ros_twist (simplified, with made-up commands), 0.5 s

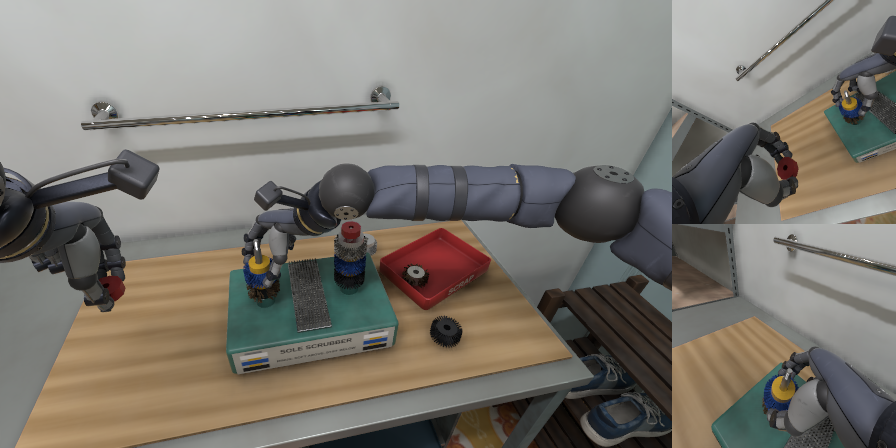R 583 261 159, -13 41 -90, 96 29 0, 48, tips 15 16 124, 24 78 125, 6 80 125, -10 40 62, -21 40 56. L 467 430 284, 0 0 -100, -100 -6 0, 25, tips 16 -26 124, 24 -66 125, 6 -66 125, -10 -43 56, -22 -42 51. Base. Camera 131 268 576, 77 -23 -60, -29 -96 0

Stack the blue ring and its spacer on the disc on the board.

right_twist: {linear: {x: 0.001, y: 0.001, z: 0.104}, angular: {x: 0.00, y: 0.00, z: 0.00}}
right_gripper: {position: 0.033}
right_thumb: {thumb_x: -0.002, thumb_y: 0.000, thumb_z: 0.000}
right_index: {index_x: 0.000, index_y: 0.000, index_z: 0.000}
right_middle: {middle_x: 0.000, middle_y: 0.000, middle_z: 0.000}
right_ring: {ring_x: 0.000, ring_y: 0.002, ring_z: -0.008}
right_little: {little_x: -0.001, little_y: 0.002, little_z: -0.006}
left_twist: {linear: {x: 0.000, y: 0.000, z: 0.000}, angular: {x: 0.00, y: 0.00, z: 0.00}}
left_gripper: {position: 0.010}
left_thumb: {thumb_x: 0.000, thumb_y: 0.000, thumb_z: 0.000}
left_index: {index_x: 0.000, index_y: 0.000, index_z: 0.000}
left_middle: {middle_x: 0.000, middle_y: 0.000, middle_z: 0.000}
left_ring: {ring_x: 0.000, ring_y: 0.000, ring_z: 0.000}
left_little: {little_x: 0.000, little_y: 0.000, little_z: 0.000}
cmd_vel: {linear: {x: 0.000, y: 0.000}, angular: {z: 0.000}}
